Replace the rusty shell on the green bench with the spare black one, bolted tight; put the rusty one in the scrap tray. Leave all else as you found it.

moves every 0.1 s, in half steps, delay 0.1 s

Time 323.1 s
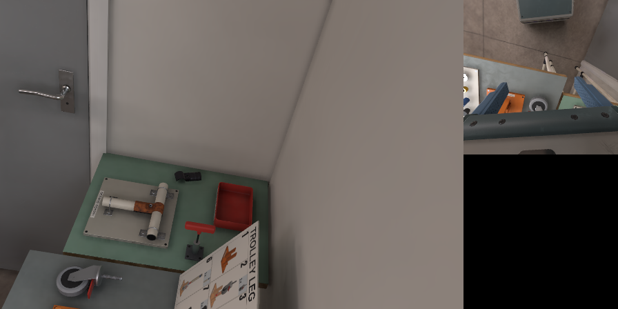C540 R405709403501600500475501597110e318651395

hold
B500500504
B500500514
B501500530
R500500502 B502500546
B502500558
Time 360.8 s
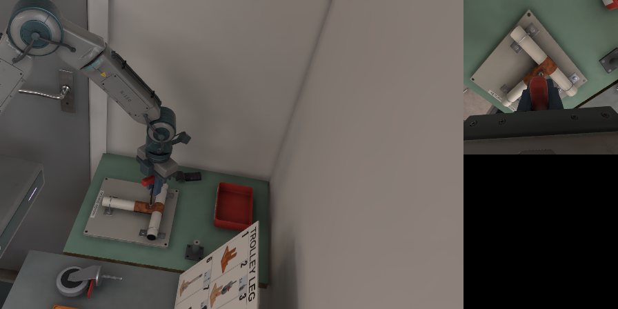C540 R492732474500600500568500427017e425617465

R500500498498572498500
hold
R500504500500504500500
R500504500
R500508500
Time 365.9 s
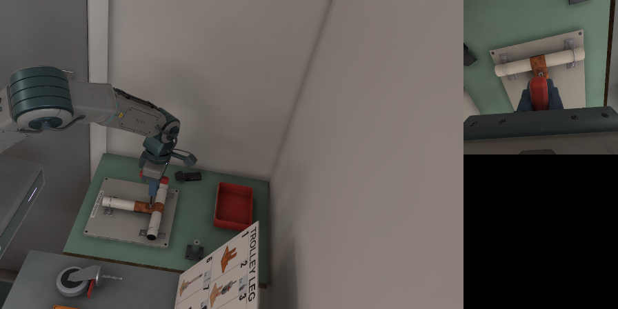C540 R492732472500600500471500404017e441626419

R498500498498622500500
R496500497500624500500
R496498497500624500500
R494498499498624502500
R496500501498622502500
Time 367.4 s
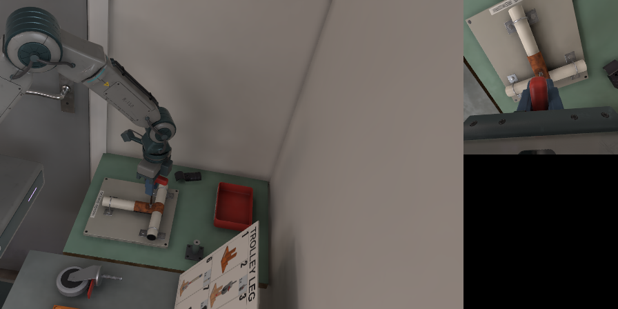C540 R490732473500600500543500590017e429615449

R504500503498622500500
R504500503500622500500
R504500501500624500500
R504498501498616500500
R502500500498574500500
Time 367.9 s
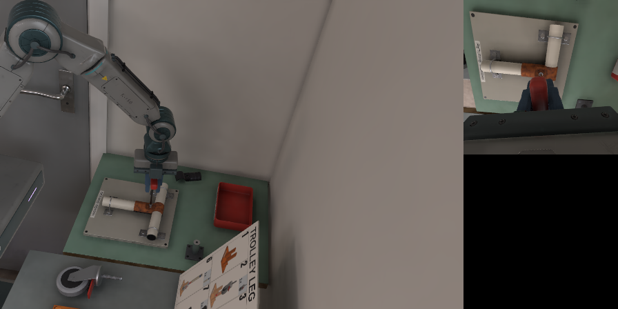C540 R491732474500600500600500503017e427615457

R502502500498530498500
R500504498
R500504500500500500500
R500506500
R500508500
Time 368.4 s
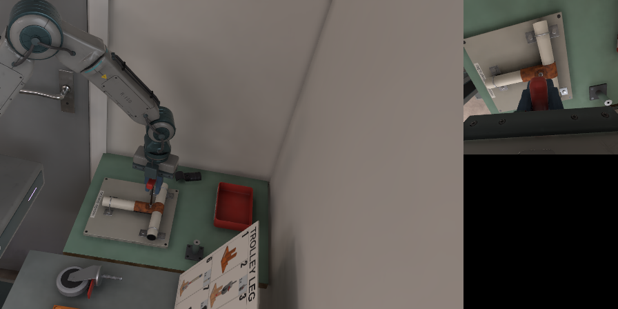C540 R491732474500600500598500480017e426616460

hold
R500504500
hold
hold
R498502500500454500500
R496502499502408500500
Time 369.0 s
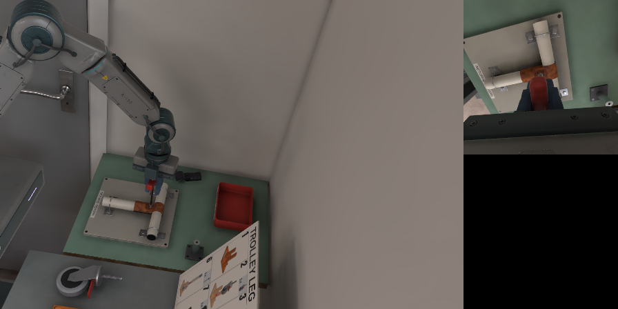C540 R491733474500600500598500482017e427616461

R496502497502384500500e511498459
R496502497502382500500
R496502497500382500500
R496502497500382500500
R499502496500382500500
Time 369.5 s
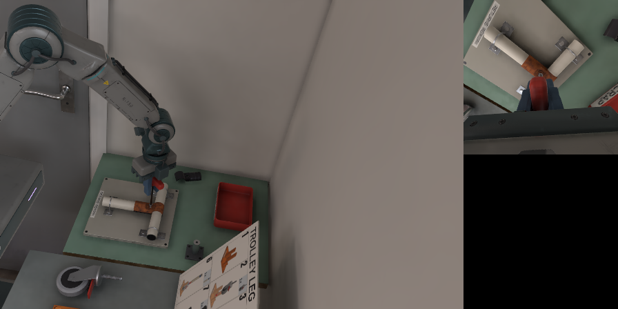C540 R490733474501600500559500580017e429616451

R499502496500382500500
R501502496500382500500
R501502494500380500500
R501504494502380500500
R503504494502382500500
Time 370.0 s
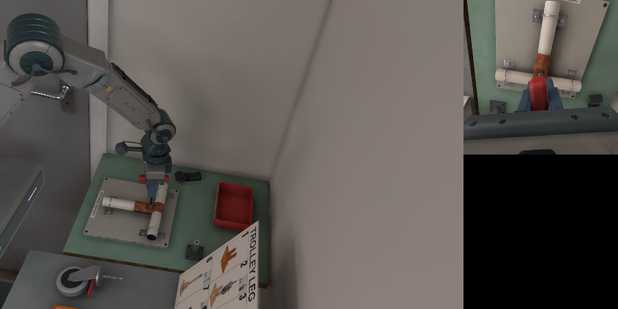C540 R490733473500600500470500595017e431616444

R503504496500382500500
R505504497500382500500
R502504498500382498500
R504502499502382498500
R504502499502382500500
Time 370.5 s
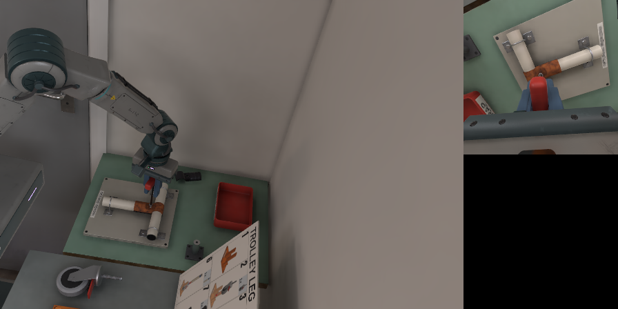C540 R491733472500600500403500523017e434618435

R504502499502382500500e521522453
R504502501500382498500
R504502503500382498500
R504502503500382500500
R502502502502390500500
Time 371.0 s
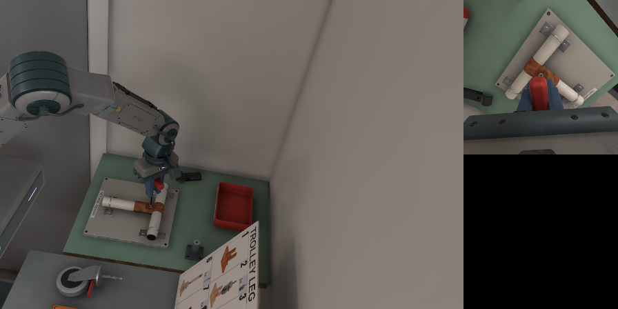C540 R492733472500600499431500427017e439623425

R502502500502428500500
R500502500500470500500
R500502500500494500500
hold
hold
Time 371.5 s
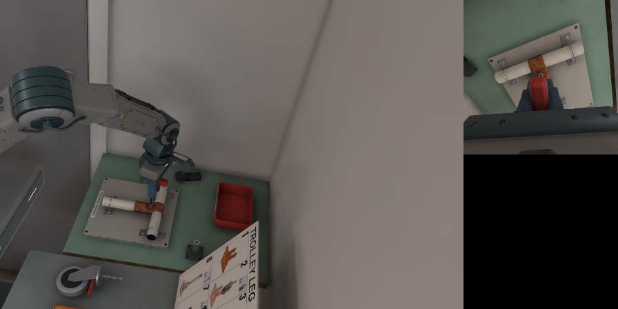C540 R493733472500600500468500405017e441626420

hold
R500492500500506500500
R500482498500512500500
R500472498500530500500
R503470496500550500500
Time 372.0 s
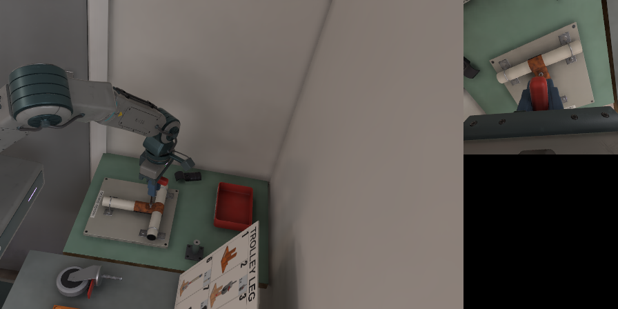C540 R493731472500600500462500407017e440625420

R512472488498574502500
R524476480498590502500
R538486470500600500500
R543494463500602500500
R546500458498604500500
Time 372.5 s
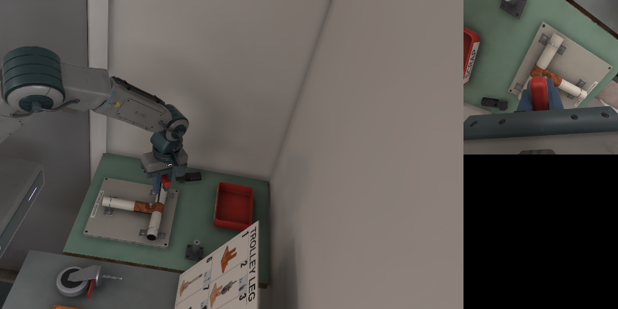C540 R498725467500600500410500457017e436621425

R548500458498604500500e513508508
R548500458498604500500
R548500458500604500500
R546500460500604500500
R546500460498602500500
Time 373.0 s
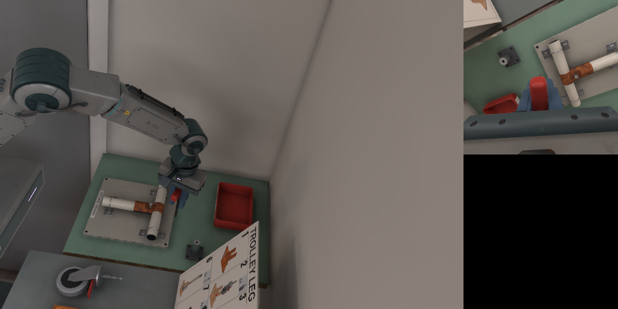C540 R510725456500600500411500546017e439623427

R548500458498602500500
R548500458500602500500
R546500460500600500500
R541502463498592500500
R529510475498566500500
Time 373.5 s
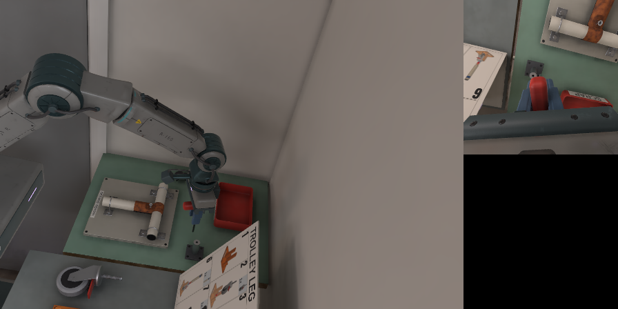C540 R522725446500600500481500598017e444627431

R515518486500536500500
R505512493500514500500
R502504498
hold
R500500500500500500500
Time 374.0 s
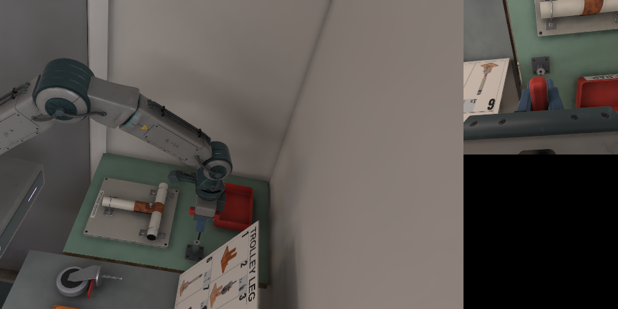C540 R525728443500600500506500600017e447630433

hold
R498508500
R496514501
R496516499
R500510500
R500508500500496498500
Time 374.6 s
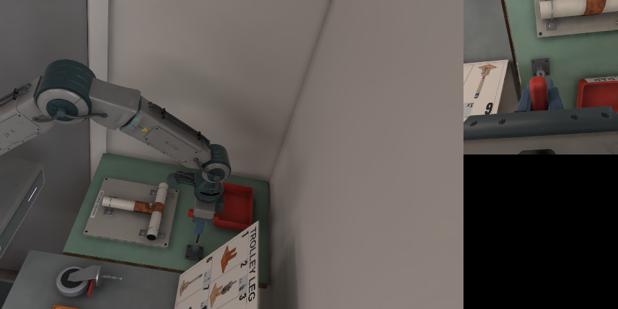C540 R525730443500600500506500600017e448630433

R500504500500492498500
R500502500500504500500
R500502502500514502500
R500502502500504500500
R498502500500488500500
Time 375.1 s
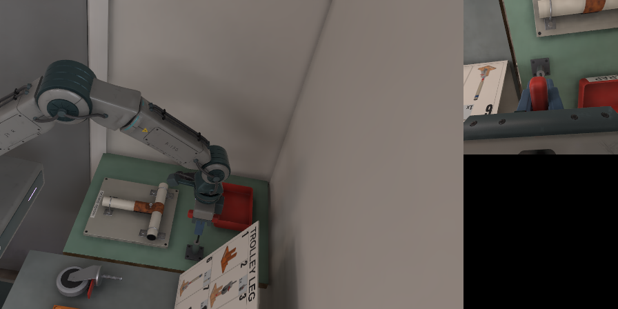C540 R525731443500600500508500600017e448631433

R498504498502496500500
R498504498500512500500
R500504498500504500500
R502504498500488500500
R502500500500492500500
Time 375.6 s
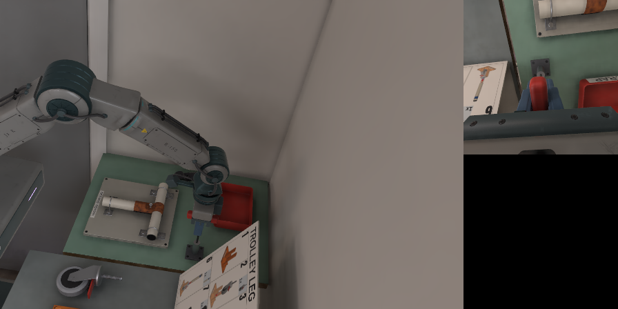C540 R525732443500600501504499600017e448631432

R500502500500504500500
hold
hold
hold
R500520500
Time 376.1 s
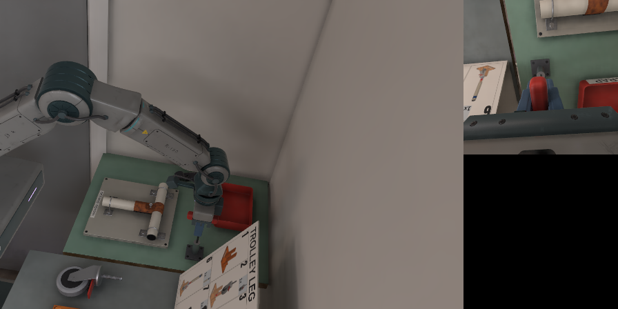C540 R525732443500600501506499600017e449631432

R500542500
R500552500
R500544500
R500526500
hold
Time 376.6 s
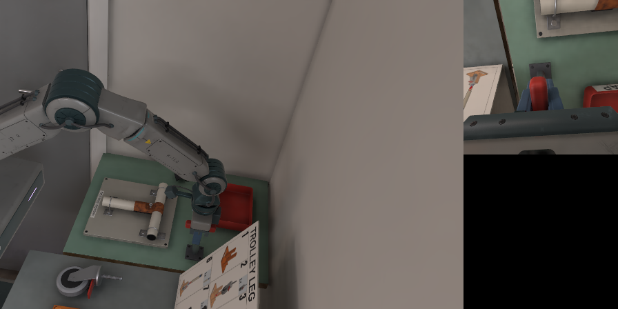C540 R525742443500600501506499600017e452635432

hold
R500500500500502500519
hold
R500500500500500500500
hold
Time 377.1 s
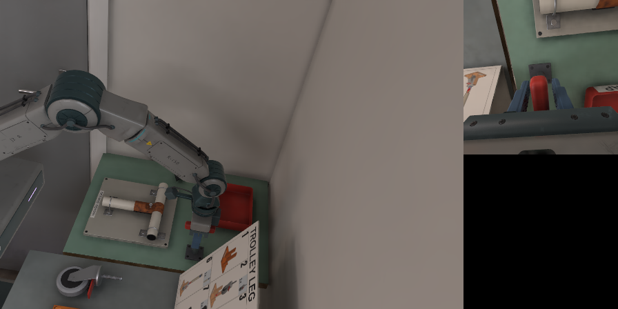C540 R525742443500600500506500600036e452635433

R500496500
R500476500e491490492
R500452500
R500422498
R495410503500500500508
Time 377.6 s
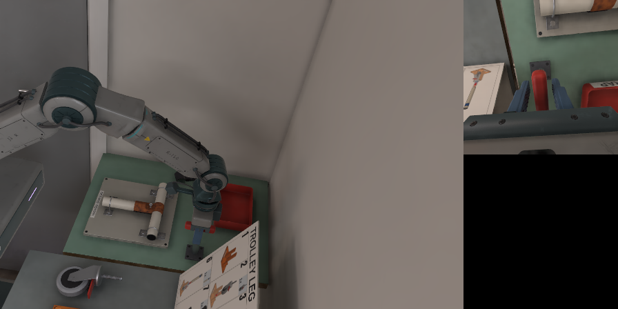C540 R525736443500600500506500600036e451633432

R476420522
R452446542
R432478559
R425500566
R421520567
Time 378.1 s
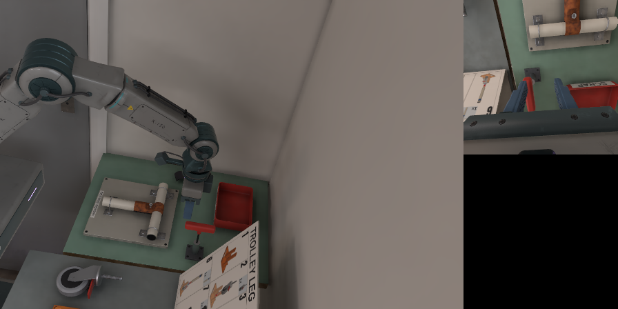C540 R514722452500600501506499600044e440622435

R423532565
R424544561
R428548558
R436550551
R450550542
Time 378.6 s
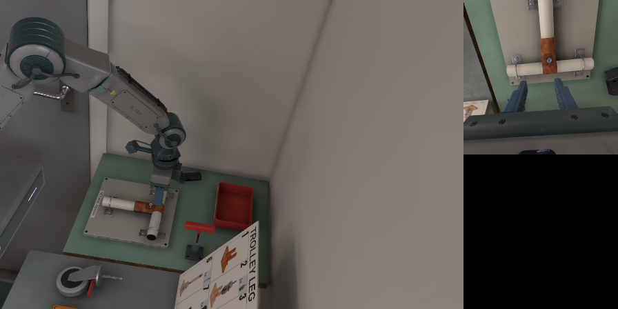C540 R495731469500600500506500600044e433617443

R469550525
R486544510
R496526501
hold
R500500500
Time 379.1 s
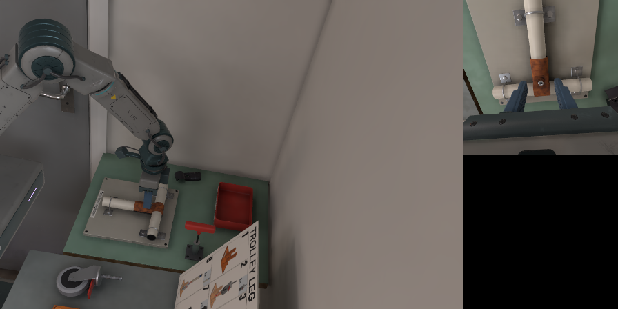C540 R490741473500600501506499600044e435619447

hold
hold
hold
R500518500
R500536500
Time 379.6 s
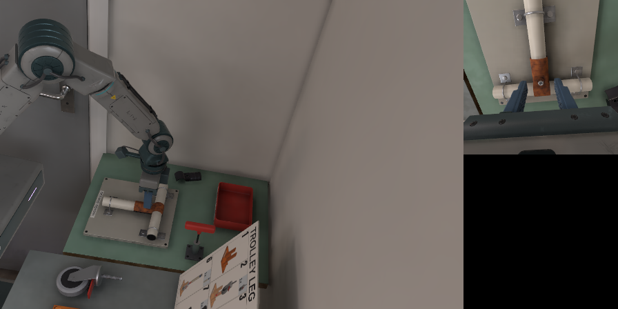C540 R490742473500600501506499600044e435619447

R500546500
R500538500498500500500
R498524498
hold
hold
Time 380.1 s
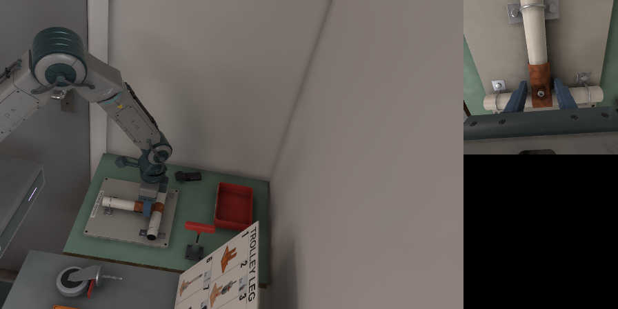C540 R490751473500600500506500600044e440623449

hold
R500500500500500500460
R500500500500500500460
R500500500500500500460
R500500500500500500490
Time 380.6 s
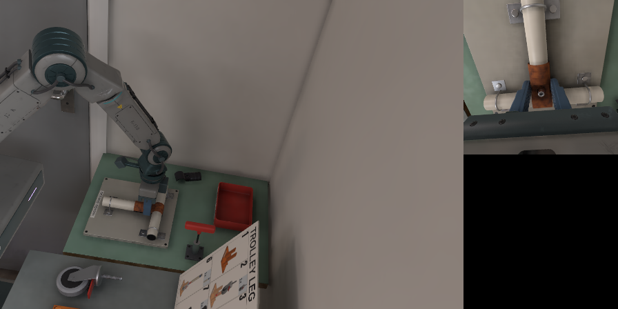C540 R490751473500600500506500600032e440623449

R500500500500500500490
R500500500500500500490
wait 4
R500490500
R500478500
R500460500
R506446501500504500500
R526446505500526500500
R552454507500550500500e502502502
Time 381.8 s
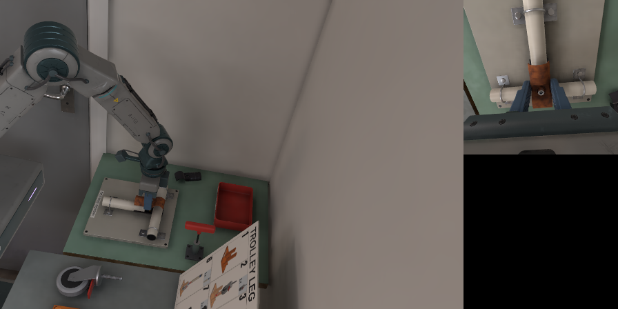C540 R490743473500600500507500600032e436620448

R579474512500560500500e528524511
R597492514500560500500e547542523
R607500517500560500500
R609502518500560500500
R609500516500562498500
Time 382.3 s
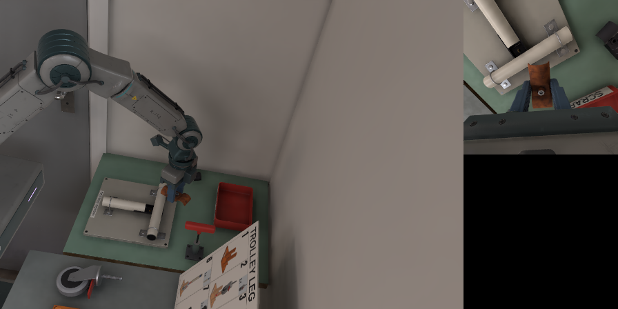C540 R510737476500600500553500585032e443627452

R607502515500566498500
R607500515498570498500
R607502517498570500500
R603502517500566498500
R591508515500560498500
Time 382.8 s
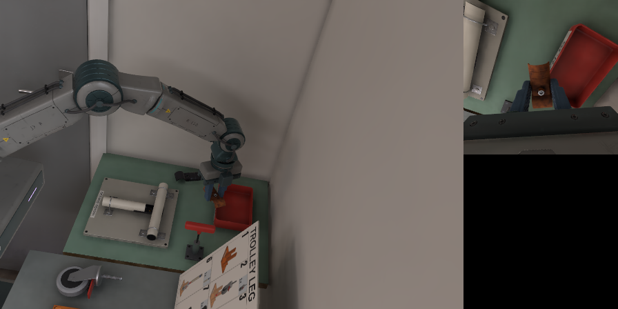C540 R537737480499600499592501540032e458647460

R559518509500538498500
R528528505500516498500
R508520499500504498500
R502506498
hold
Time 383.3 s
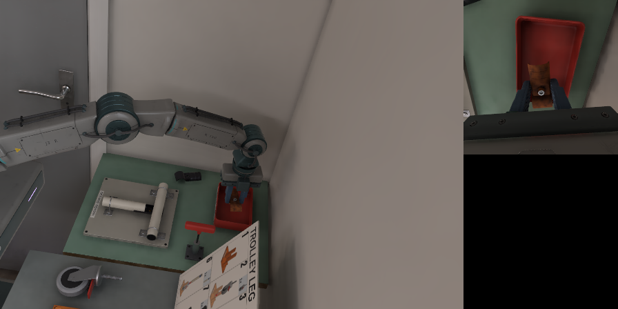C540 R550742482500600500599500512032e466666463

hold
R498518500
R498538500
R496550499
R498544500
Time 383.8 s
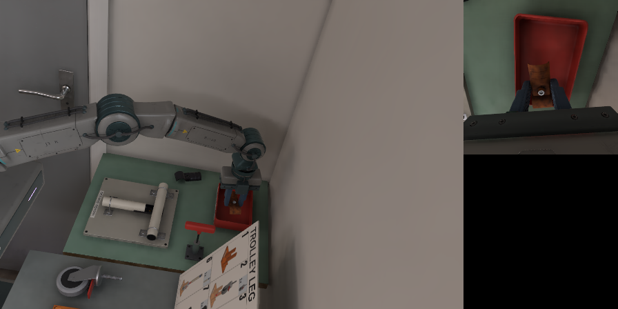C540 R550745482500600500599500512032e467667463

R498536498
R500530498
R500524500
R500522500
R500514500
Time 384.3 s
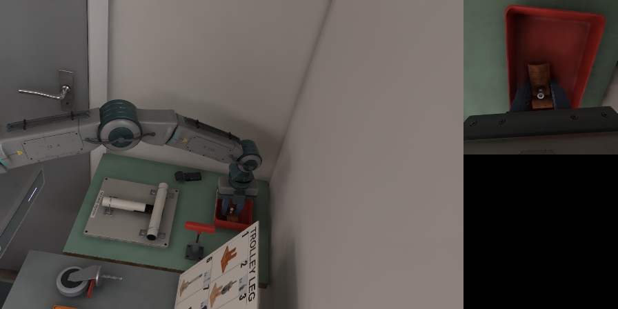C540 R550755482500600500599500512032e468671464

hold
hold
R498504500
R498500500500500500510
R498500500500500500509
hold
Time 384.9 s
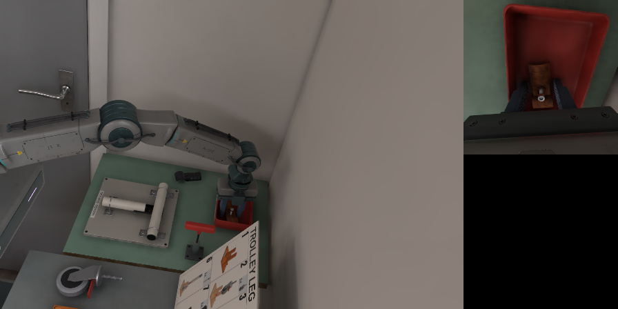C540 R550756482501600500599499512042e468671464

hold
R500498500
R500488500
R500474500
R500460498
R498450502500506500503
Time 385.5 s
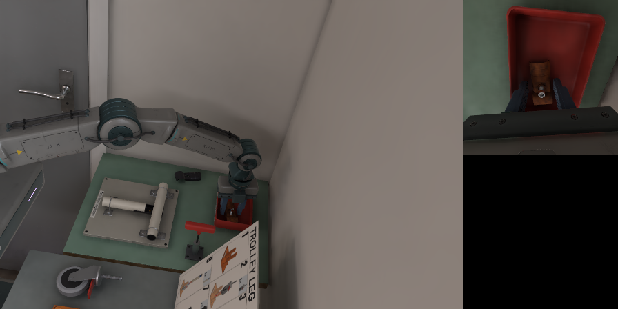C540 R550751482500600500599500512041e467669463

R482444519504530501500
R460444540508558503500
R443462559510574502500
R433484569508576499500
R428498574508576499500
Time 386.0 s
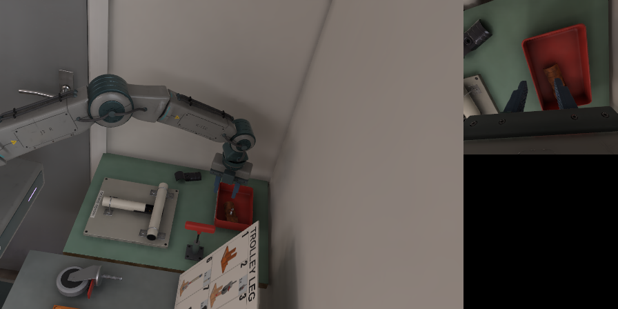C540 R542741491501600505596501471044e461657467

R426498574509580498500
R428498574511584496500e439440546
R430498573509586494500
R438502564507582493500e428468570
R446508553505572495500e422490592
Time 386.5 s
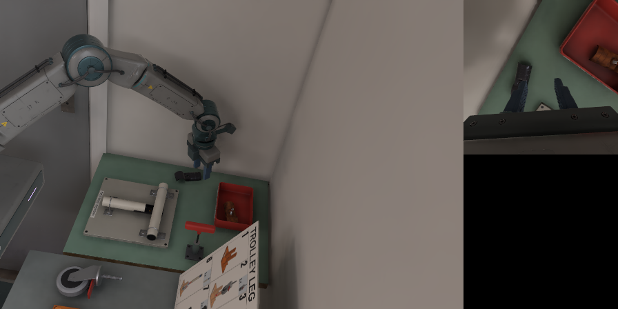C540 R523741510510599510552503415044e446641479

R467520535503544496500e445510577
R485528516500518498500e475520550
R498522500e494516521
hold
R500500500
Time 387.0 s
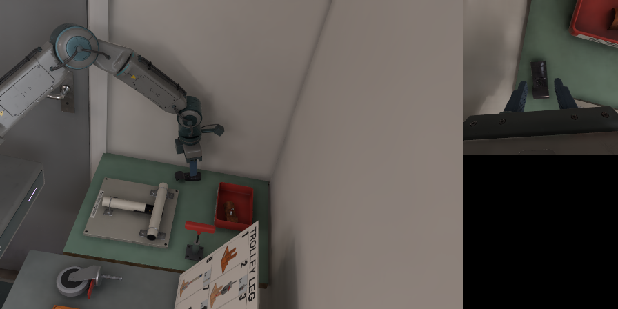C540 R517745516515598509528504404044e435642495

hold
R502504500500496500497
R506514503500484500500e510512502
R511528504500474500500e517524505
R514538503500476500500e522528504
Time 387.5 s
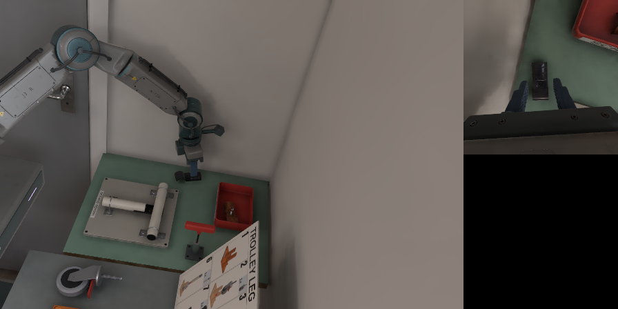C540 R518747517515598510535504406041e436643495

R510538502500486500500
R502536498
R500530500
R498518500
R500510498
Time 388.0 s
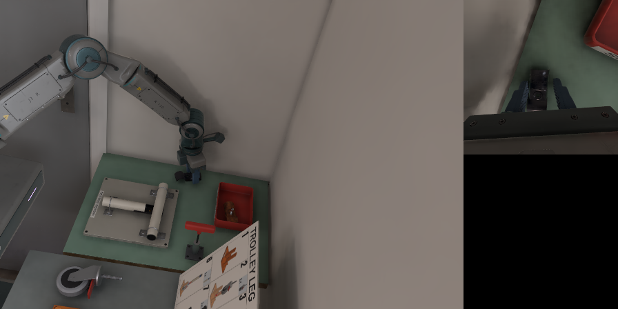C540 R519756517513598511543504410041e440649496

R502502498500500498460
hold
R500502502
hold
hold
hold
